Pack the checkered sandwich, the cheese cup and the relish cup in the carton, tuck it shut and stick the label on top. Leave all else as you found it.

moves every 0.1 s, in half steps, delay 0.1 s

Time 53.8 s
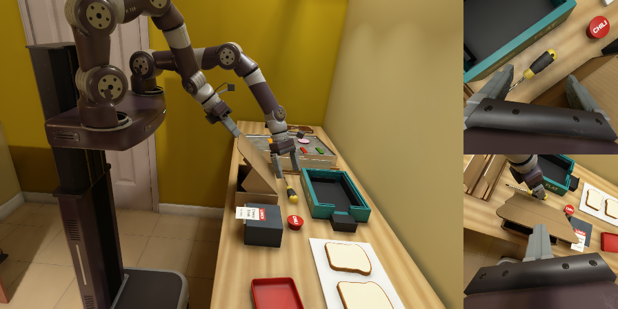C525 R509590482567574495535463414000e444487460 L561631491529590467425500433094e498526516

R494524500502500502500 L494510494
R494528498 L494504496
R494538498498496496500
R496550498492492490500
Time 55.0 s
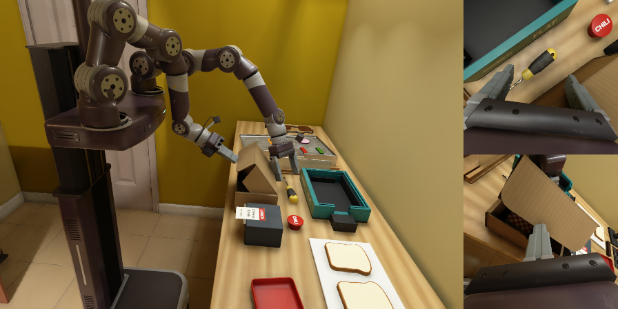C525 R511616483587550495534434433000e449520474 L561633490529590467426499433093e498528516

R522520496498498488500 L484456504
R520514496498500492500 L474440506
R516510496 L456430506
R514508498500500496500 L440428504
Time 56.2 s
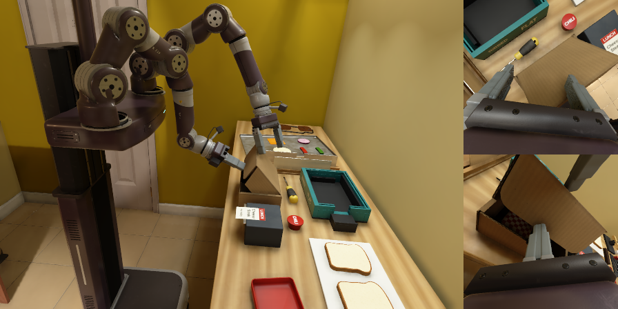C525 R517620482590543495529431434000e453529474 L543607492529590467426500433094e486497517

R516500500500502496500 L498512496
R514508500494498496500 L492522496
R506516500486494498500 L484524498
R498522500476490500500 L478528500502500500500
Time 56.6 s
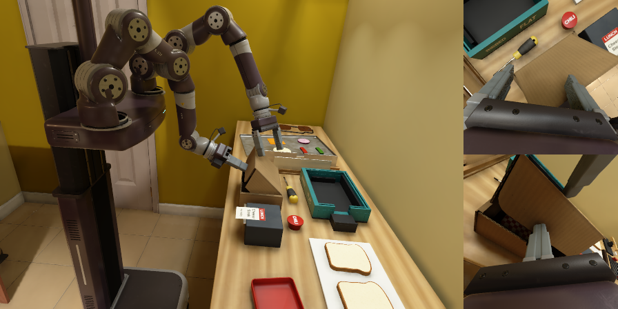C525 R519622482591541494528428436000e454531474 L542609492529590467426500433093e487498516

R496522500468486500500 L474530500
R498516500466484498500 L474530500
R496506502466484498500 L478528500
R490498502466486498500 L480530500
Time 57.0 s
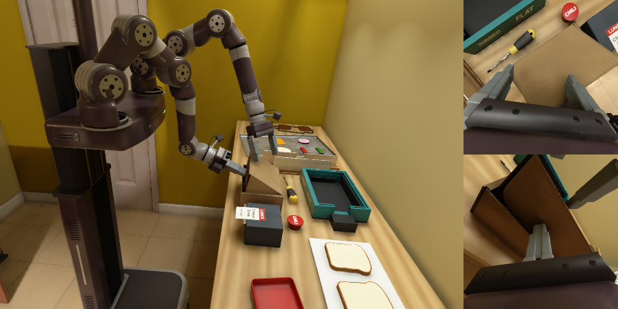C525 R519626482592540494533416456000e455536476 L538615492530590467426500433093e488500516

R482494500468488498500 L480530500
R476492496470488498500 L480532500
R470492490472488498500 L486530500
R468492476476492498500 L488532500
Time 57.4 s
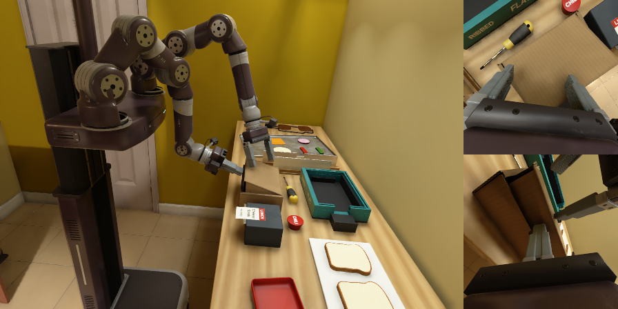C525 R514625482593537494535408482000e453536478 L535622492529590467426500433094e490505515

R468492462482494496500 L490532500
R468494436486494494500 L492528500
R468494414490496494500 L494524500
R472494398490498494500 L494522500
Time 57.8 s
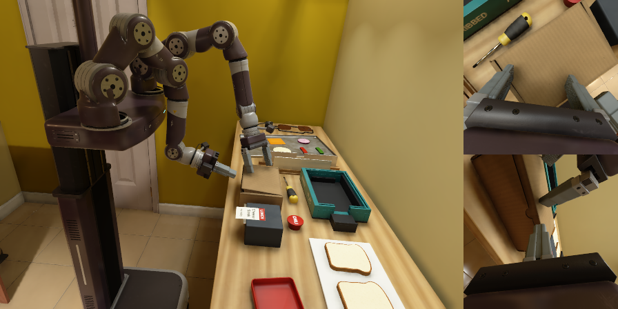C525 R508624472594534494533406493000e452536476 L534627492529590467426500433094e492509514

R478496394492498494510e544516448 L496518500
R486500394494500494508e558526432 L498512500
R494508394496500494510e566536412 L498510498
R496516394498502492500e558546384 L498510498e502510498
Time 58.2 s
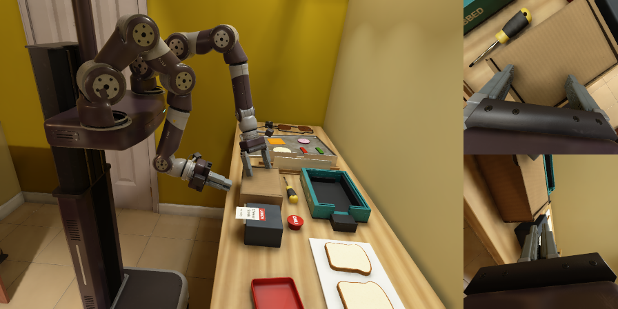C525 R505625448595530493530405498017e464541460 L533630492530590468426501433093e493512514

R496518398500502492511 Le498514504
R496516416500500492500
R496512440500500494500
R498506468
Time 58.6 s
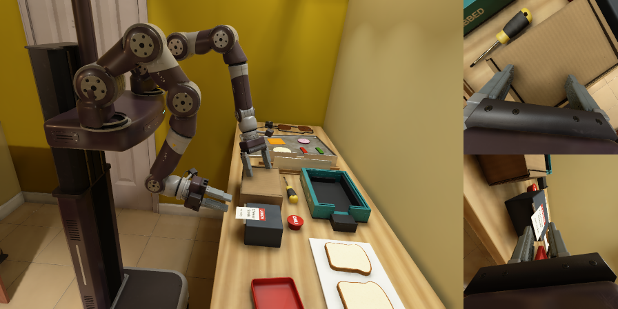C525 R504628431597525493525403498028e469549435 L534630492530590469426502433094e493512514

hold
hold
hold
hold
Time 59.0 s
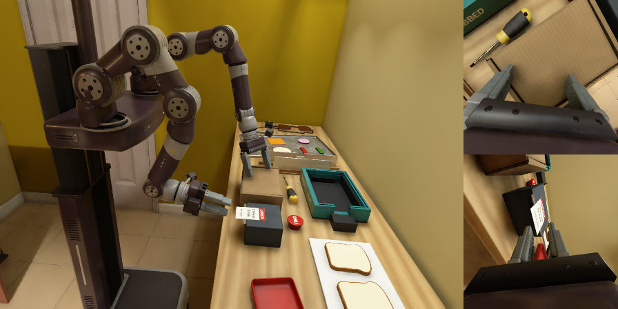C525 R504628429597524493524403498028e469549432 L534630492530590469426502433094e493512514

hold
hold
R500500500
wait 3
R510510504498500492500 L496500500
R520520508498500484500 L496490500
R524520508500500484500 L498478500
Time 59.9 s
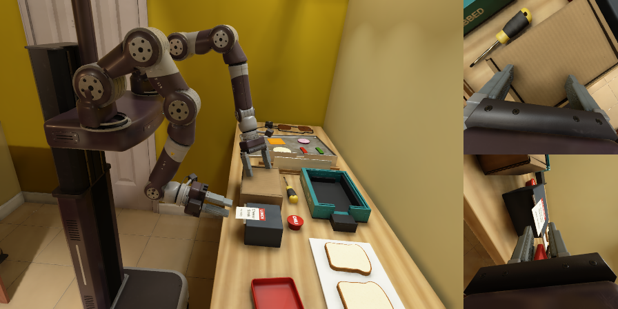C525 R507631430598519493519402499028e469554434 L533630492530590468426501433094e492512514

R522514504500500488500 L498468500498500500493
R522506502500500492500 L496472500
R520502500500500494472 L502476502498498500483
R514498500 L508480504498494500500
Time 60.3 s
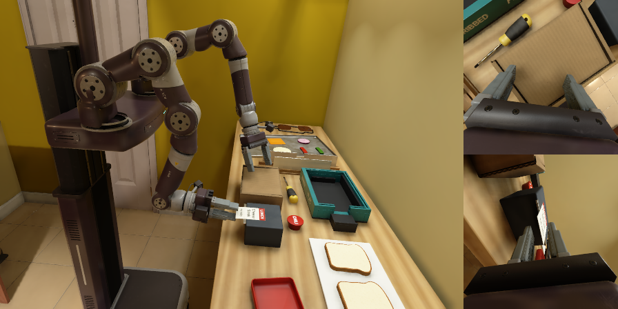C525 R512633430599512493512401498020e469559435 L534624492530590467426500433070e491507515

L514482504498492500477
L516482504500490498500
L520484504500488498478
L522484504498488498500
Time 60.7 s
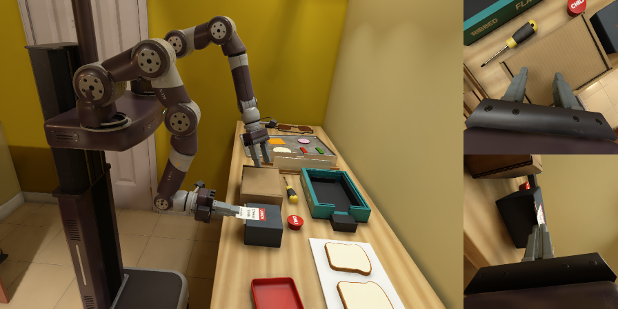C525 R512632430599511492511401499000e469559434 L537621493533589469431500428024e490505515

R500502500 L522486506498488498484
R500492500500500506500 L520486506498490498500
R500476500 L516488504498492498493
R500458500500500506500 L510490502498494498500
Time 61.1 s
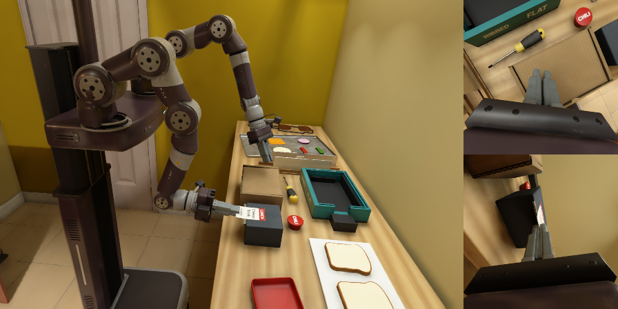C525 R512631430599513492513401499000e469558434 L542619494536589470436500423000e490505516

R500450504500500508500 L506492502500496498500
R502446518500500512500
R506450538502500512500 L498498500500498500500
R514466566502500510500
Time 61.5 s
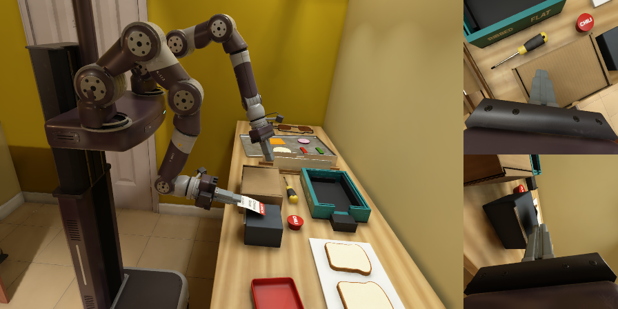C525 R513620434598521493521402498000e471541439 L543618494537588471438500421000e490504516

R520484588500500506500
R522496600500500506500
R522498600500500506500
R520498598502500506500
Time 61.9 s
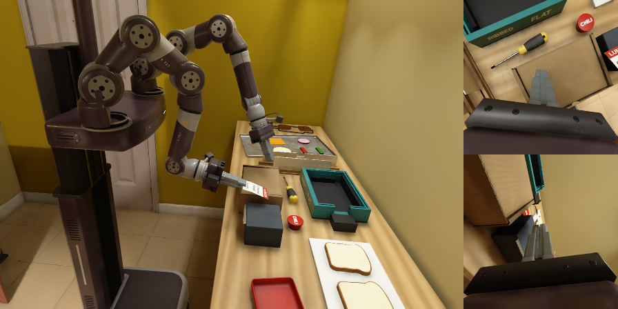C525 R517619450597525493525403498000e468537455 L543618494537588471438500421000e490504516

R520498598502500506500
R520498596502498506500
R518498592500498506500
R516498576500498506500
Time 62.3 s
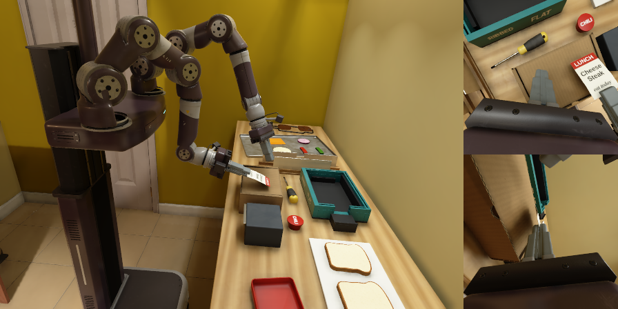C525 R522618473595529493529404498000e462533474 L543618494537588471438500421000e490504516

R510498554
R504498526
R500498508
hold
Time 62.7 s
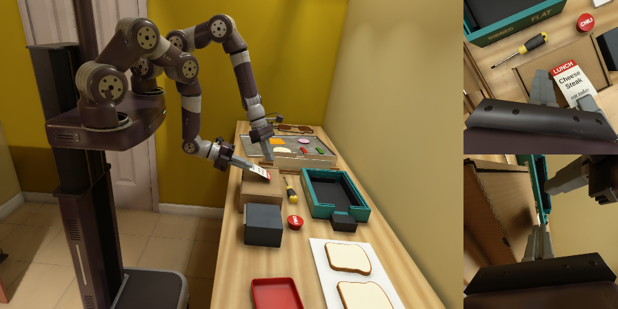C525 R524618480595531493531405498000e461533477 L543618494537588471438500421000e490504516

hold
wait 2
R498498496
hold
R496498498
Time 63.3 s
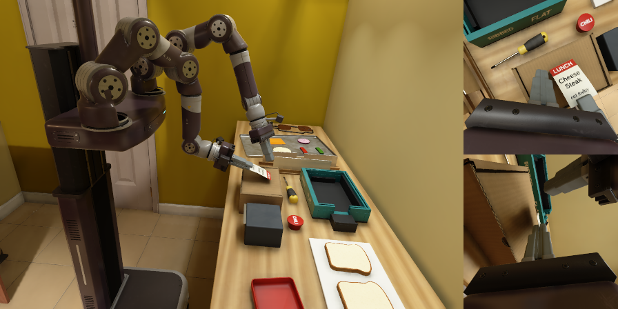C525 R524618480595531493531405498000e461533477 L543618494537588471438500421000e490504516

hold
hold
R500508498500502500500 L500502488
R502518498 L504508472500502500500
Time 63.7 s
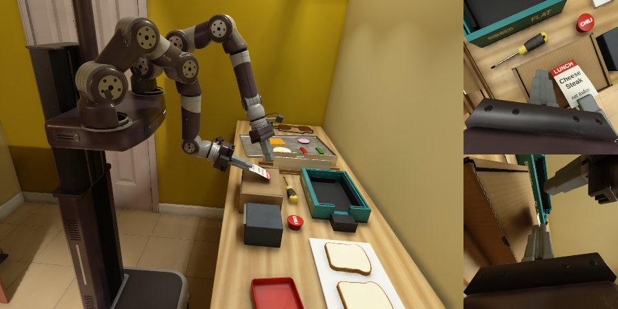C525 R524618480595531493531405498000e461533477 L543618494537588471438500421000e490504515

R506530498 L506516456
R506536496 L508522446500502500500
R504530496500502500500 L506524446
R500520498 L502526454
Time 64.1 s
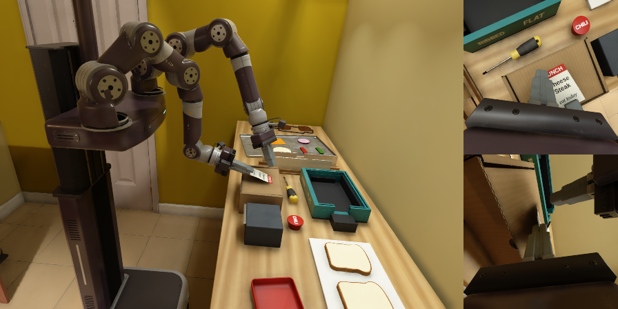C525 R525625479595531492531405498000e462540477 L545622485536588471437500422000e491510509

L498528466
L496528478
L496524486
R500498500 L496518494
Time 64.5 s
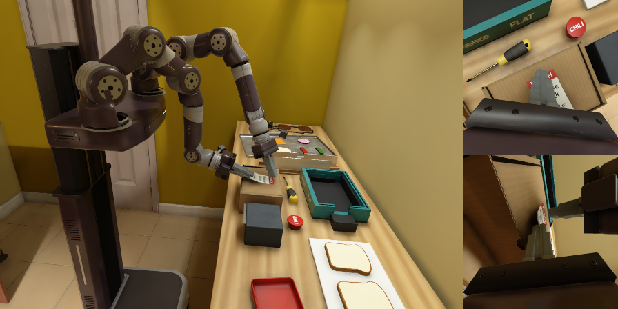C525 R526627479595531492531405497000e462541478 L545628479536589471437500422000e492516505

L498510498
R498498500500500500510 L498508500
R498496500
R498494500502500500509
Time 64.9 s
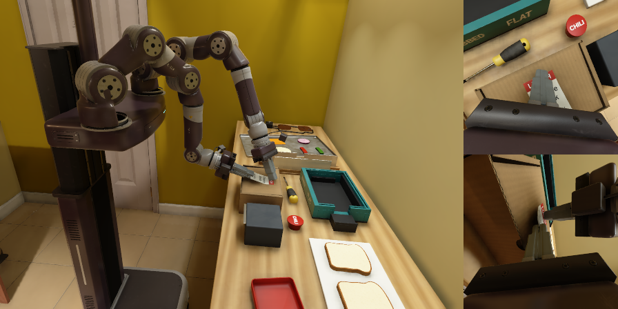C525 R526627479595531491531405498005e463541478 L545630478537588471437500422000e492517504

R496492500
R496490500
R490492500
R482492498
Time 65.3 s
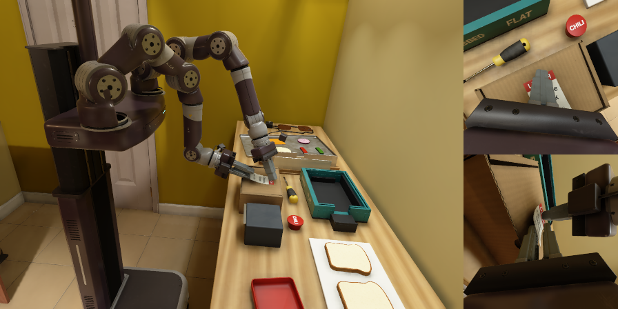C525 R525625480595531492531405497014e462539478 L545630478537588470437500422000e492517505

R468492494
R458492490
R456496486
R462502482
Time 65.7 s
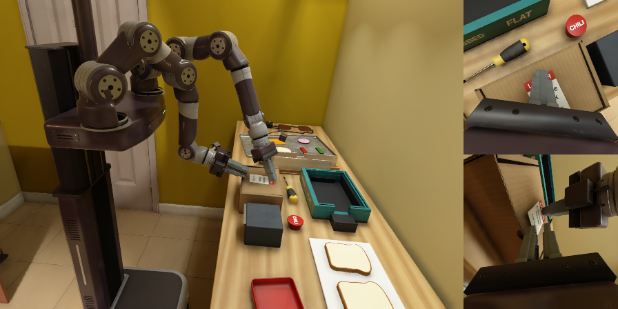C525 R518624478595531492531405497014e458538479 L545630478537588470437500422000e492517505

R470518482
R478534482
R490540486
R500536492
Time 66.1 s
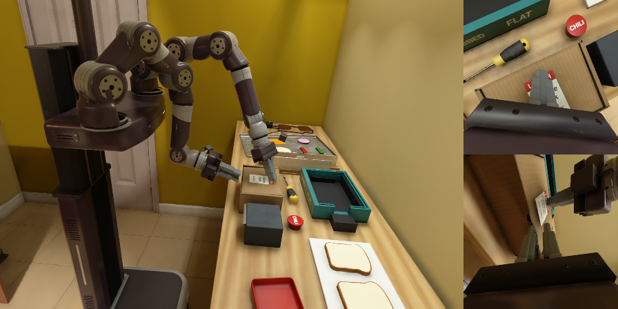C525 R512629475595531492531405497014e457544479 L545630478537588471437500422000e492517505

R508528496
R512520498
R508510500
R502504500
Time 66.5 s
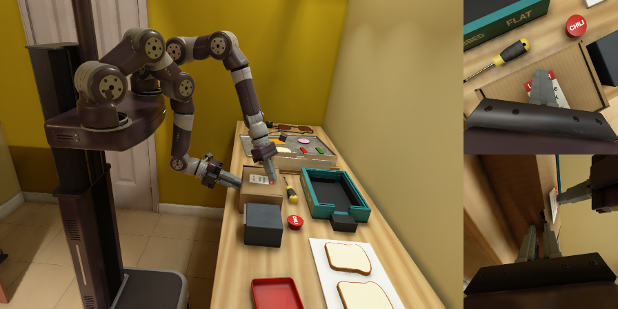C525 R514634474595530492530405497015e458548479 L545630478537588471437500422000e492517505

hold
hold
L496508500
L486508500
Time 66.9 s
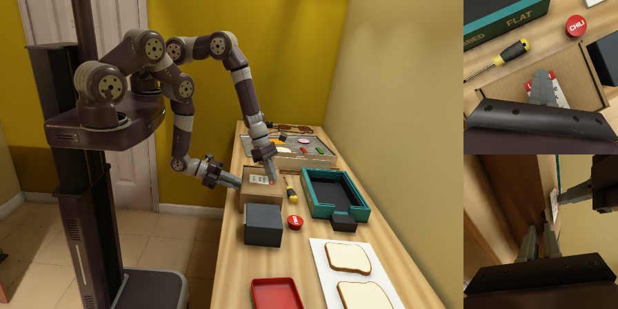C525 R514634474595530492530405496014e458548478 L545630478537588471437500422000e492517505

L472508502
L460508502
L454508504
L454510504
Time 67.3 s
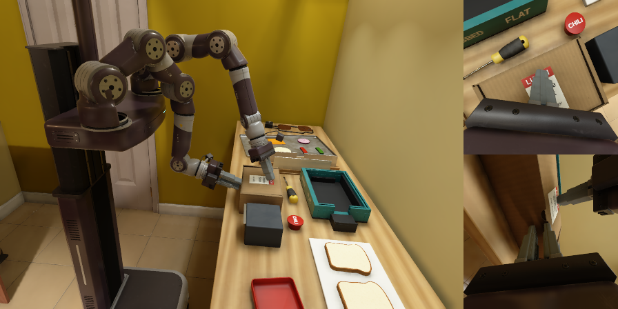C525 R514634474595530492530405496014e458548479 L541630479538588471437501422000e490515504

R502502498498500502500 L454510504
L452508502
L454508502
L454508502
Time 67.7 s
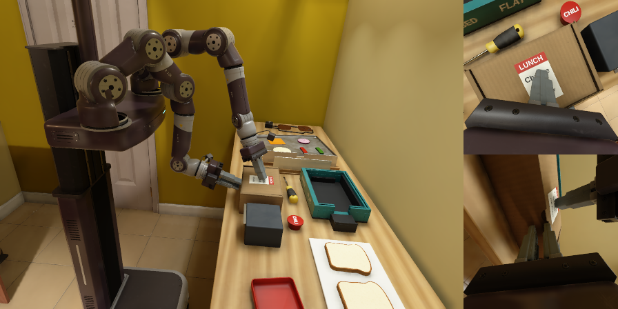C525 R514634474595530492530405497014e458548479 L534630479538588471437501422000e488513503

L454508504
L456508504
L460508502
L470508500
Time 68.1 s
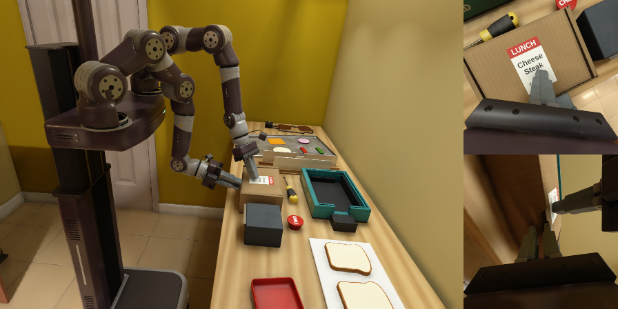C525 R514634474595530492530405497014e458548479 L527630480538588471438501422000e486512502

L482508500
hold
hold
R492498498 L492494500500502502510
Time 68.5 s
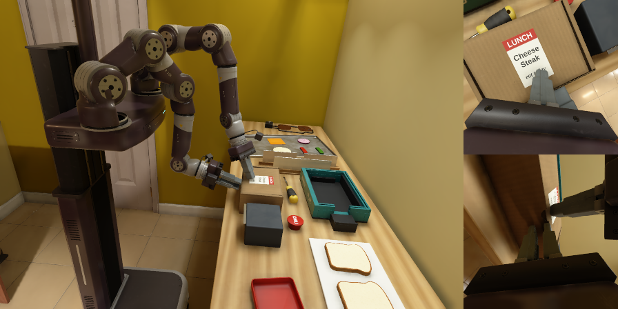C525 R514634474595530492530405497014e458548478 L525630480538588471437501422000e486512502

R482496494500500500503 L492480502500502502516
R476492488 L498464504500500502500
R478486480500500500518 L498454514500500502518
R480478462 L496448538500500500500
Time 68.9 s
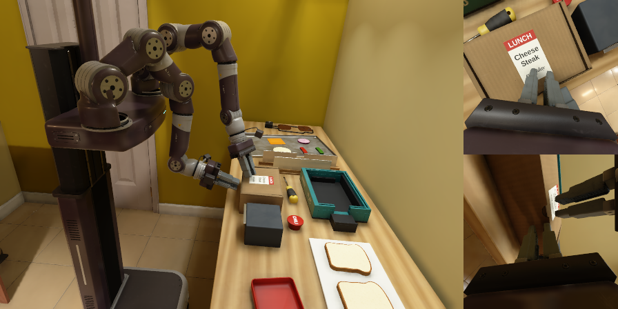C525 R512634473595530492530405497014e457548479 L524627480537588471437500422016e485508503

R484470444500500500535 L498446564500500500518
R486464432 L498448582
R488462430500500500510 L498452586500500500508
R490468442 L498460574
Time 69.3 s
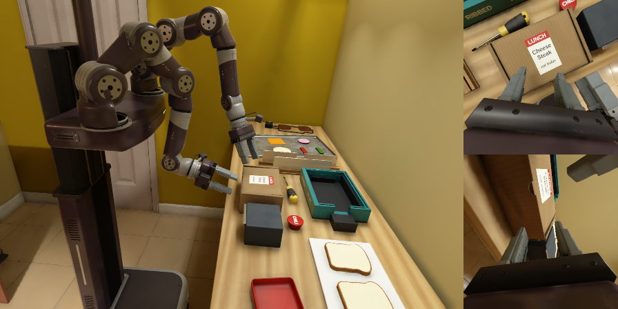C525 R508627461595531492531405497061e460540470 L524615494536588470437500422060e482496517

R492478458 L498472554
R494488476 L498486528
L498496510
R500498498
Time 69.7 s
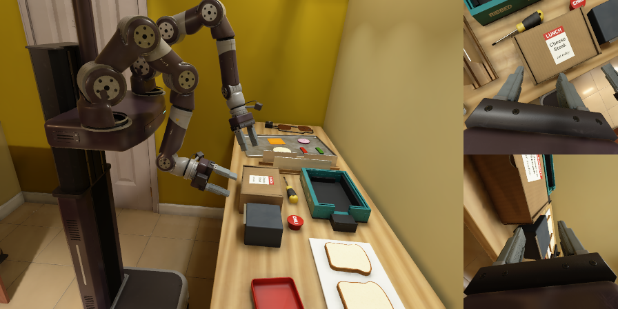C525 R507624454595532492531405497060e462538465 L524610503537588470437500423060e481492522

hold
hold
L498498498
hold
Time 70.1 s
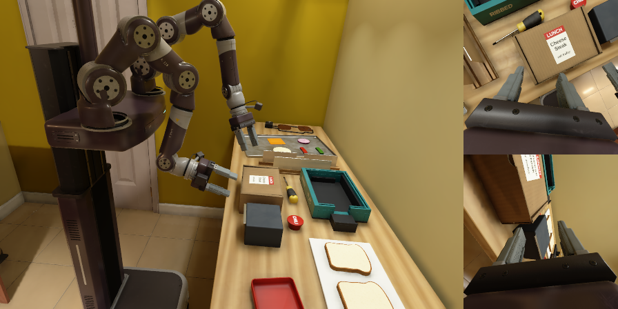C525 R507623453595531492531405497060e462538465 L524610504536588470437500422060e481492522

hold
hold
hold
hold
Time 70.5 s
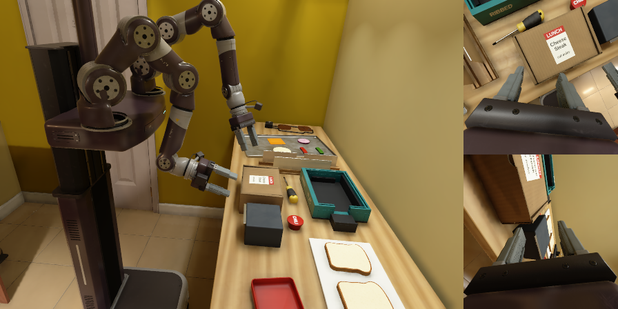C525 R507623453595531492531405497060e462538465 L524610504536588470437500422060e481492522

hold
hold
hold
hold
